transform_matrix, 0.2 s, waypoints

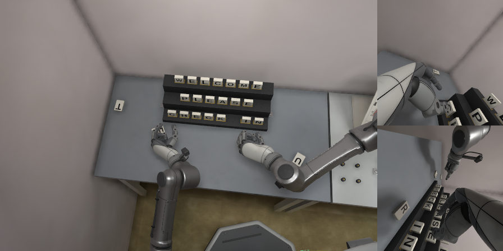R 531 -44 981, 80 -24 -56, 31 95 4, 20, tips 14 25 134, 17 76 136, 7 47 80, -11 43 71. L 637 250 958, 88 -31 -37, -31 -95 5, 19, tips 15 -26 134, 16 -76 136, 6 -47 80, -10 -43 71. Base. Camera 198 185 2088, 35 -1 -94, -19 -98 -6
right matrix: -0.517 0.313 0.797 0.531 0.209 0.949 -0.237 -0.044 -0.830 0.044 -0.556 0.981; gripper: 0.020; thumb: 0.014 0.025 0.134; index: 0.017 0.076 0.136; middle: 0.007 0.047 0.080; ring: -0.011 0.043 0.071
left matrix: 0.364 -0.314 0.877 0.637 -0.071 -0.948 -0.310 0.250 0.929 0.051 -0.367 0.958; gripper: 0.019; thumb: 0.015 -0.026 0.134; index: 0.016 -0.076 0.136; middle: 0.006 -0.047 0.080; ring: -0.010 -0.043 0.071
base: 0.000 0.000 0.000

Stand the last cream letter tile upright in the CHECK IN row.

done
